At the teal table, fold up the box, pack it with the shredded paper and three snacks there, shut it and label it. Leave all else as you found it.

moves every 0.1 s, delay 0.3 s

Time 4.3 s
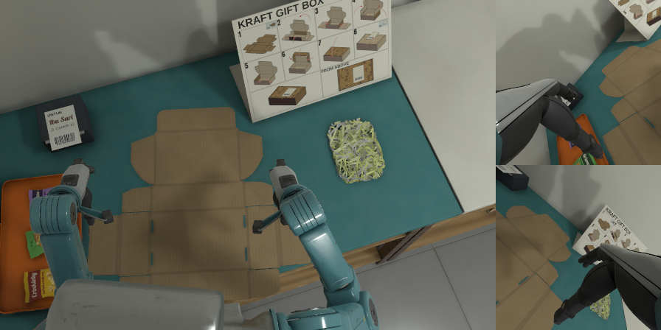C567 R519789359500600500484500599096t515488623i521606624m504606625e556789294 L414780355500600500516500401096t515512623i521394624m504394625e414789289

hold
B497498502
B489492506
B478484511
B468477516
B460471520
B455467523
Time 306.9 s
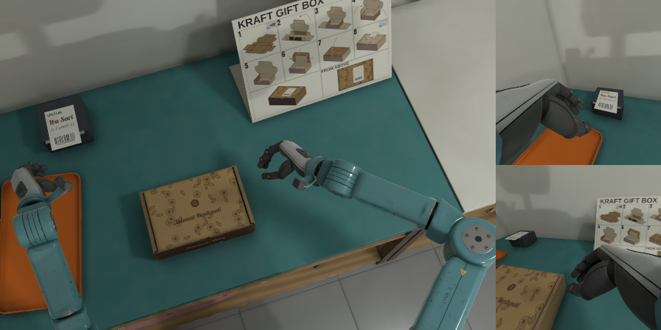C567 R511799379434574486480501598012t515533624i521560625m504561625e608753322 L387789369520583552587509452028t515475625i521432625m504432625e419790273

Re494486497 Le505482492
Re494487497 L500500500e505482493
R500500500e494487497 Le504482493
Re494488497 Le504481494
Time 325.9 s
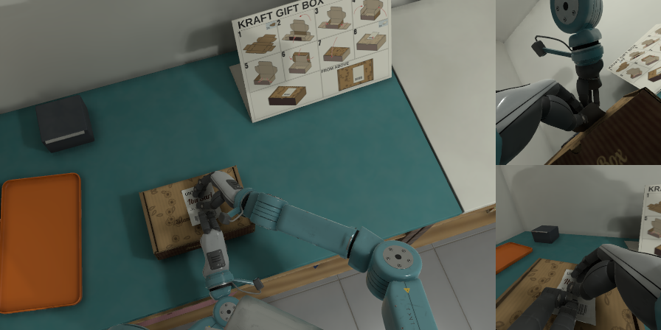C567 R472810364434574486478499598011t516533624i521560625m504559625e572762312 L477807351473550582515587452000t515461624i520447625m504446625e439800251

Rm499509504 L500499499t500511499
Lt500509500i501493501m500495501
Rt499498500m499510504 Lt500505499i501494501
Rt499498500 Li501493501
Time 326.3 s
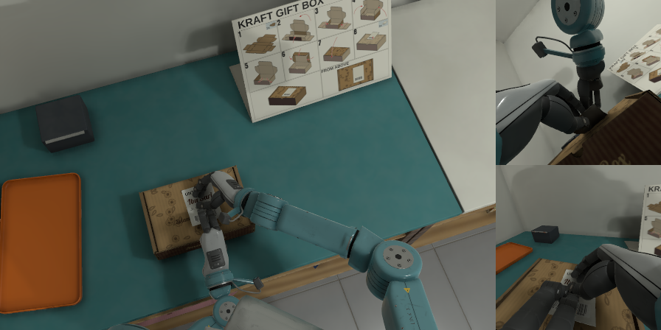C567 R472810364434574486478499598010t516534624i521560625m504559625e572762312 L477807351473550582515587452018t516471624i520440624m504438625e439800251

L501499499t499501500
Rm499511504 Lt499499500i501492502
Rt500497501 L501499499
Rt500496501m499512504 L500500499t499497500i501492502
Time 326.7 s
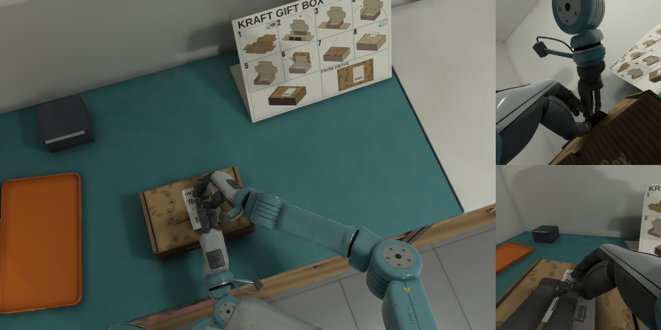C567 R472810364434574485478500597010t515535624i521560625m504559625e572761312 L477807351473550582515587453024t516476624i521438624m504436625e439800251

hold
Rm499512505 Lt499497500
L501500500i501493502
Rm499512505 L501500499t499498500
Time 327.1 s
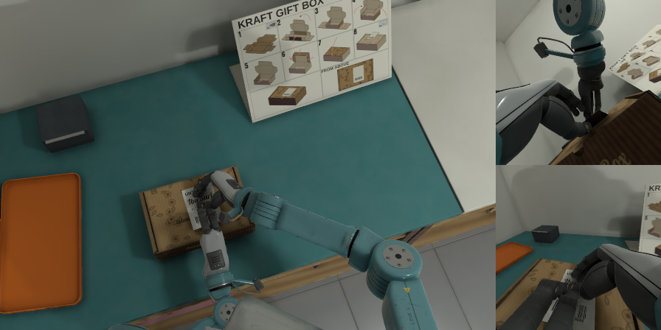C567 R472810363434574485478500597011t514534624i521560625m504559625e572761312 L477807350473550582515587453023t516474624i521436625m504436625e439799250

Rt500496501 L501500499t499498500i501493502
L500500498t500499500
Rm499512504 L500500498
Rt501498500m499513505 L501500497i500496501
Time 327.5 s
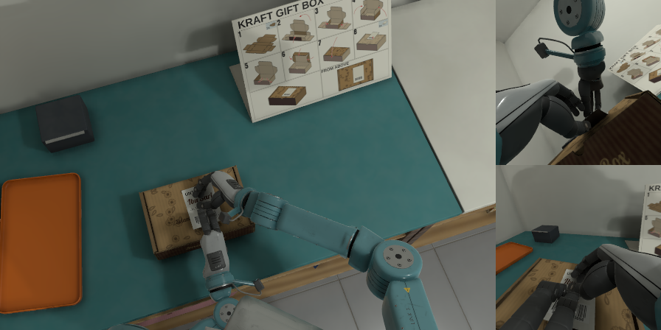C567 R472810363434574485478500597012t515533624i521560625m504560625e572761312 L478807349473550582515587453022t515472624i522435626m504436625e439799250

L502500495
L502501493i499500500
Rt500502500m498513505 L502501493i499504499
Li499505498
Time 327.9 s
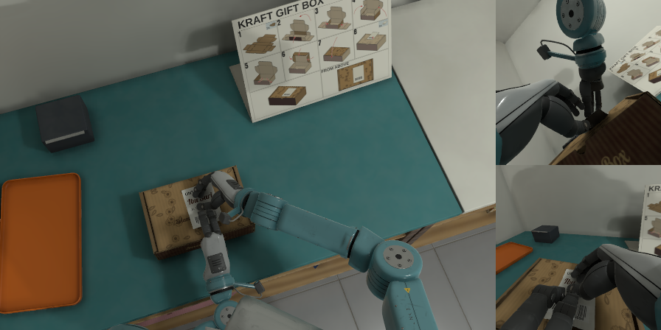C567 R472810363434574485478499597015t515530625i521560625m504560625e572762312 L478806347473550583515587453024t515471624i522430627m504436625e439799249

hold
Li500502499
hold
hold
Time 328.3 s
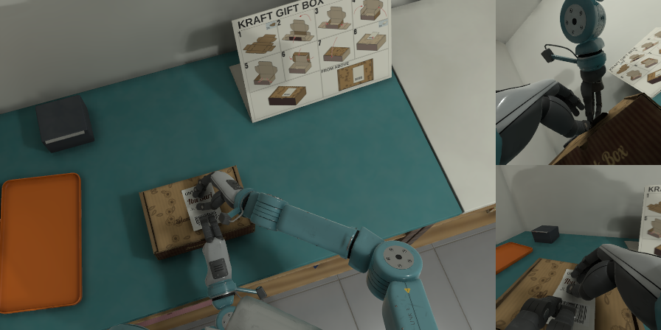C567 R472810363434574486478499597013t515532625i521560625m504560625e572762312 L479806345473550582515587452021t515471624i521435625m504436625e439799247

hold
Rm499514505
L500501502
Rt500501499
hold
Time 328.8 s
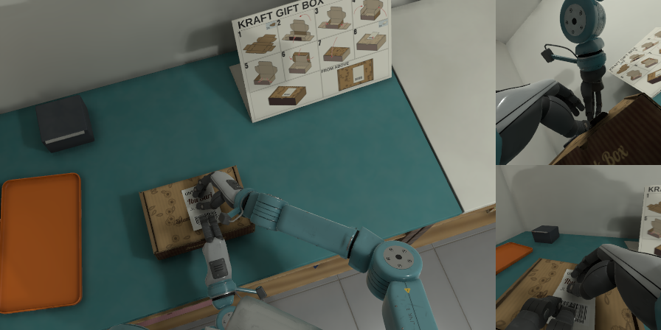C567 R472810363434574486478499597013t515532625i521560625m504560625e572762312 L479806345473550582515587453021t515471624i521435625m504436625e439799247

hold
hold
R500497499 L502499491
R501489497 L502496481
R505490486 L485493479499504500500
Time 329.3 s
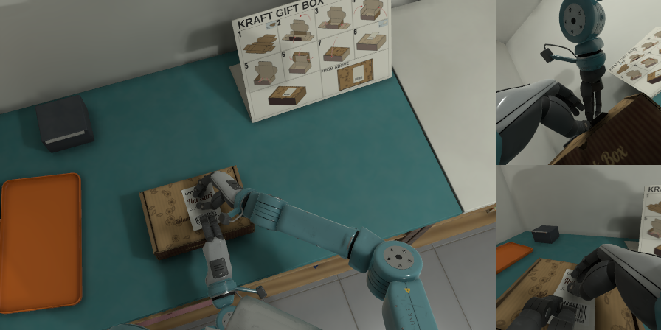C567 R472810363434574486478499598012t516533624i521560625m504561625e572762312 L479806346473550582515587453021t515471624i521435625m504436625e439799248

R509499476499500500500m501493497 L463490482498508500500
R507510482m501488496 L448489485497511500500
R502515493m501489496 L443488488497512499500
R500512499m500494498 L442488489497512499500
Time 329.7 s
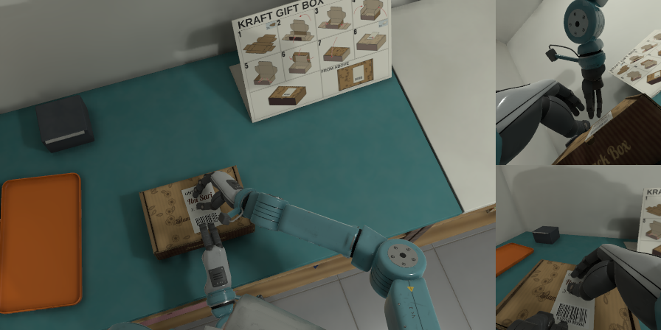C567 R474807358435574485478501598018t516533624i521560625m503572629e577763311 L473804338478551583512586450021t515471624i521435625m504436625e428793241

L445488490498511500500
R501503499m500498500 L458491493498508500500
R501500499 L473495496499504500500e472459518
R501498499 L479496497500502500500
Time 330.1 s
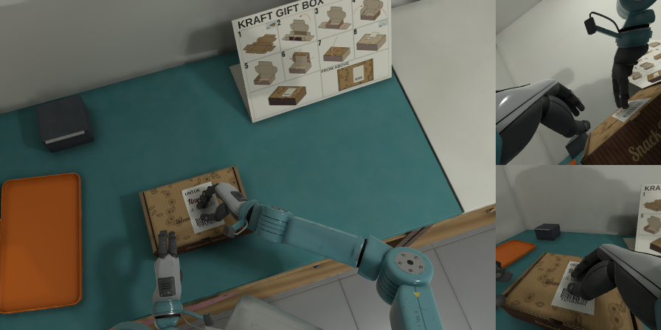C567 R475810356434574485478500598013t515533624i521560625m504562625e578766309 L452799333493555583505583445021t515471624i521435625m504436625e395766243

R500495500m499499500 L479496496500503501500
R499493500e501492504 L479496496499503501500e483463536
R500493499e502493504 L481497497499503500500e485464562
R503496493m500501500 L489498499e493478551
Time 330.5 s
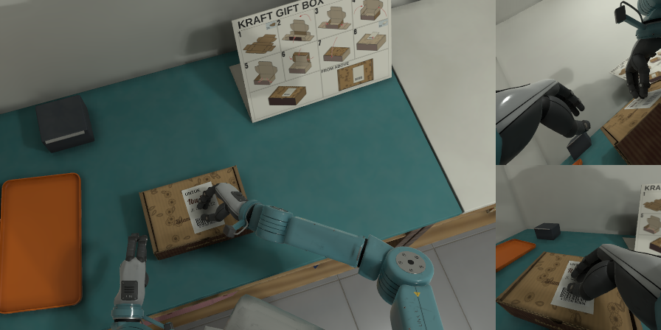C567 R475809356435574485478501598012t515533624i521560625m504560625e578765310 L439796330501557582500582443021t515471624i521435625m504436625e384749251

R505499485 Le498493519
R506499480
R505501481
R503509489
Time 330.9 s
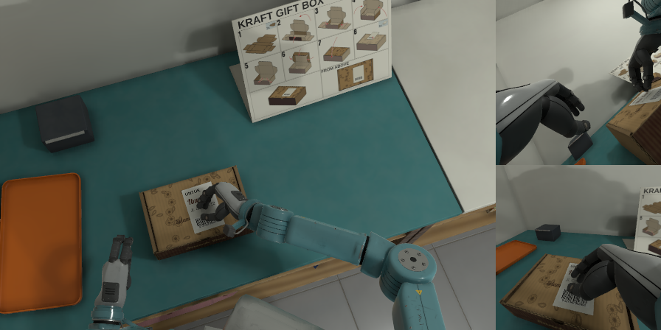C567 R476807354435574485478501598012t515533624i521560625m504560625e581765310 L435795329504558582498582442021t515471624i521435625m504436625e380739270

R501515496
R500511499
R500503500
R500496500
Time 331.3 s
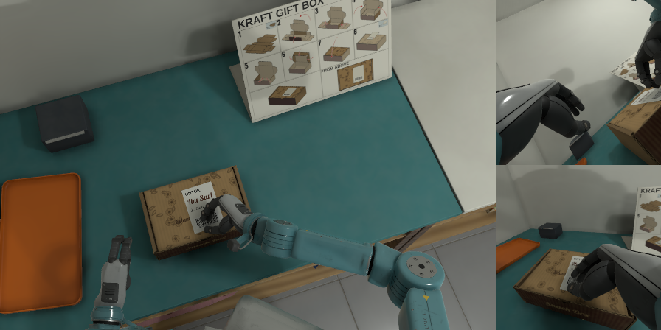C567 R478810348435574485478501598012t515533624i521560625m504561625e583769307 L435795329503557582498582443021t515471624i521435625m504436625e380739269

R500489500m500500501
R500489500
hold
hold
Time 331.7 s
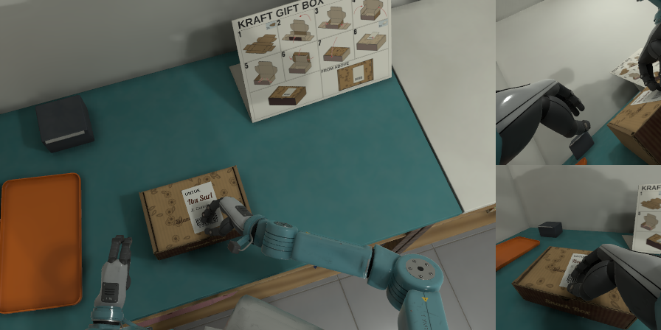C567 R478808348435574485478501598012t515533624i521560625m504561625e584768307 L434795329503557582498582443021t515471624i521435625m504436625e380739269

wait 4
L500500499
hold
hold
hold
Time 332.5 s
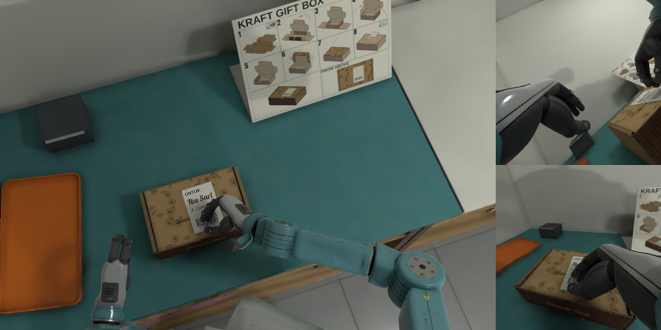C567 R478807348435574485478501598012t515533624i521560625m504561625e584767308 L434795329503557582498582443021t515471624i521435625m504436625e380739269

R508484502501499500500t500494500i500506500m500506500 L501499499t500506500i500494500m500494500
R518470505t500488500i500512500m500512500e520479508 L501498497t500512500i500489500m500488500e500497507
R532473507t500483500i500517500m500516500e531477504 L501497496t500516500i500484500m500483500e500497511
R543486509t500482500i500518500m500517500e538482497 L501498497t500516500i500485500m500484500e500497509
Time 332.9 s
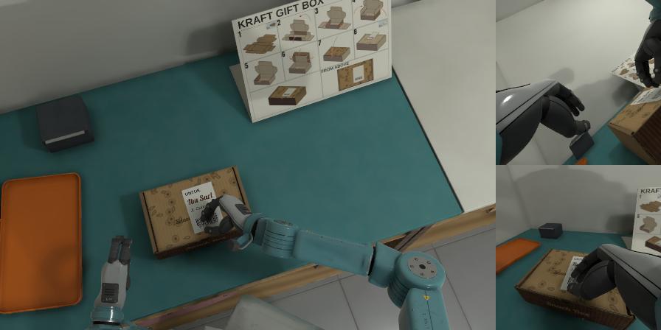C567 R480803348435574485477500597017t515531624i521563625m504563625e585766308 L435795329503557582498582443027t515474624i521432625m504433626e380739269

R549491510t500485500i500515500m500515500e541483493 L502498497e500498507
R549492510m500509500e540481491 L501497497i500495500
R549492510 L501498497
R549493509 L501498497
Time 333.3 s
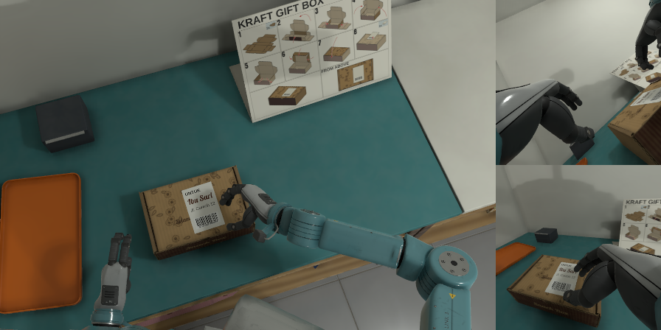C567 R496796352435574485477500597053t515513624i521581626m504581626e600758308 L435794327503557582498582443059t515490624i521416625m504416626e380738273

R549493509 L501498496e500498507
R545493509 L501498497
R528495507 L501498499
hold
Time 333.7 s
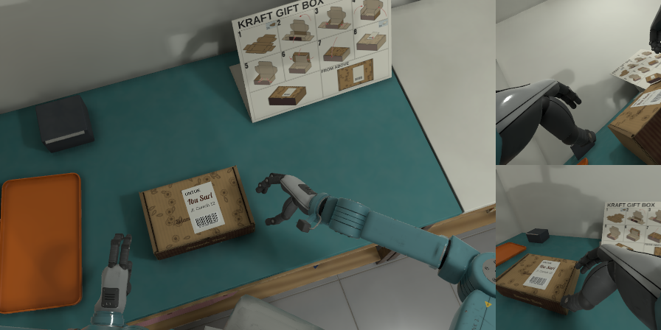C567 R519793357435574485477500597062t515508624i521585625m504585626e616749303 L436793326503557582498582443062t515492624i521415625m504415626e380738275

hold
hold
hold
hold
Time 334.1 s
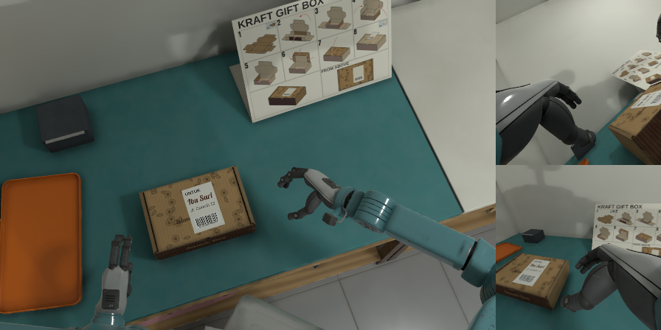C567 R524792358435574485477500597062t515508624i521585625m504585626e620746301 L436793325503557582498582443062t515492624i521415625m504415626e380737275

R500500500
hold
hold
hold
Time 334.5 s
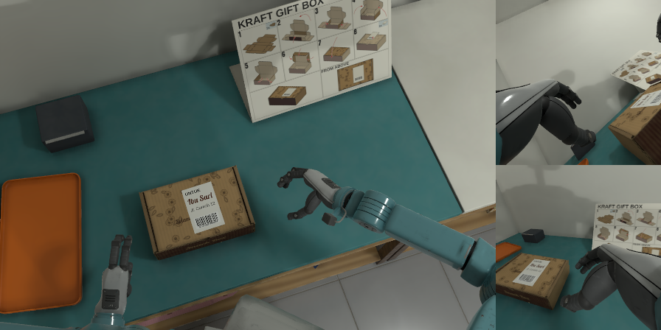C567 R524792358435574485477500597062t515508624i521585625m504585626e620746301 L436793325503557582498582443062t515492624i521415625m504415626e380737275

hold
hold
hold
hold
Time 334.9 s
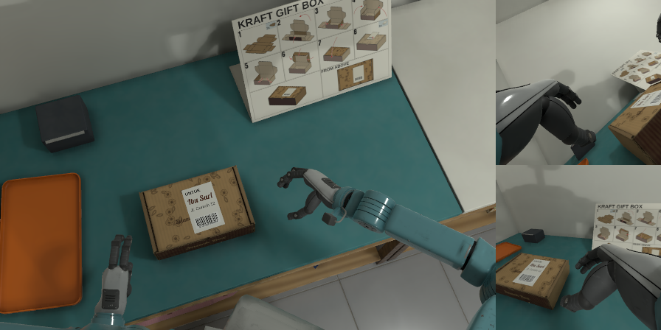C567 R524792358435574485477500597062t515508624i521585625m504585626e620746301 L436793325503557582498582443062t515492624i521415625m504415626e380737275

done
